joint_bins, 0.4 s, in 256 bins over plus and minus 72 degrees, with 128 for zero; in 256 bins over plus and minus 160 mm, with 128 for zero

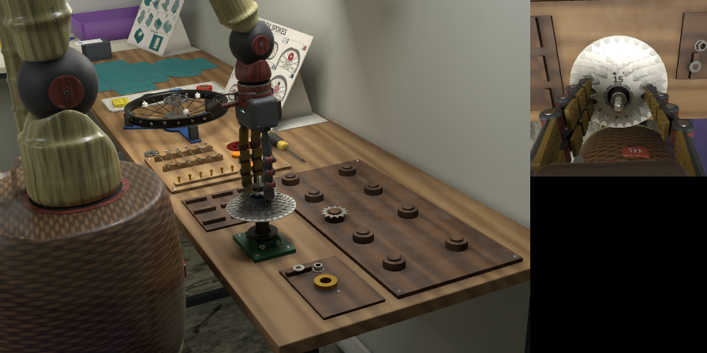R joints -8 -5 42 120 0 24 2, 382 50 941, 0 0 -100, 10 -99 0, 63. Torso joints 269. Camera -1 -1190 1487, 28 88 -38, 94 -32 -6

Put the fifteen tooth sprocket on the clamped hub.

128 129 129 128 128 127 128 111 128
